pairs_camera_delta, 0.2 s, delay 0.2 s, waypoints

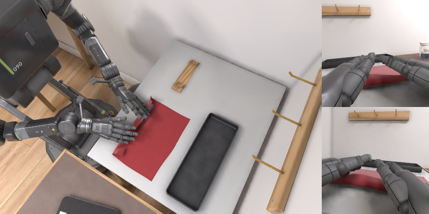R -154 73 1000, 71 0 70, 68 21 -70, 29, tips 56 104 74, 27 143 97, 4 153 102, -18 145 97, -39 123 86. L -147 49 1002, 6 97 22, -75 -10 66, 30, tips 55 -104 74, 27 -144 97, 4 -154 102, -17 -145 98, -39 -125 83. Base. Camera 908, -3 -45 -89

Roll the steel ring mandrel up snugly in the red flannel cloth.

R: position x=+30 y=+17 z=-10 rotation rx=+1.0 ry=-0.3 rz=+0.3 grip=-1 thumb thumb_x=+0 thumb_y=+0 thumb_z=+0 middle middle_x=+0 middle_y=+0 middle_z=+0 ring ring_x=+0 ring_y=+0 ring_z=+0 little little_x=-2 little_y=-3 little_z=+3 | L: position x=+30 y=+17 z=-10 rotation rx=-0.2 ry=-1.2 rz=+0.6 thumb thumb_x=+0 thumb_y=+0 thumb_z=+0 index index_x=+0 index_y=+1 index_z=+1 middle middle_x=+0 middle_y=+0 middle_z=+0 ring ring_x=+0 ring_y=+0 ring_z=+0 little little_x=-2 little_y=+4 little_z=+4 | base forward=-1 left=+1 turn_left=+0.0
